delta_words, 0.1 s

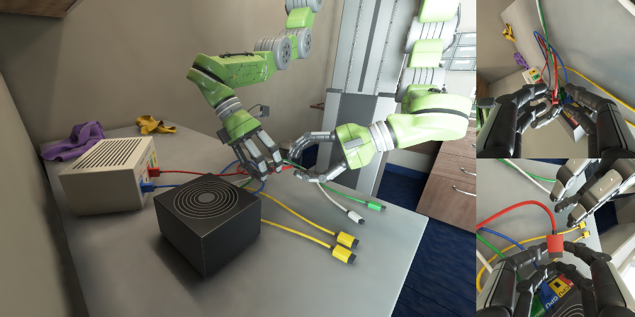R 61 231 432, 50 80 -31, 36 -53 -77, 18, tips 18 -17 145, 18 17 146, -18 5 145, -18 -4 145. L 137 218 449, -83 48 30, 26 79 -55, 27, tips 19 21 146, 18 -21 146, -18 -22 147, -18 21 147. Base. Camera 325, -1 41 91, 100 2 0

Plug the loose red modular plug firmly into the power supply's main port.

R right 0 tipaway 0 close 15t500531482i501455469m500459467r500541466 L near 2 tipaway 4 cw 1 tipleft 3 close 1i500500500m500499500r500500500 B500500500
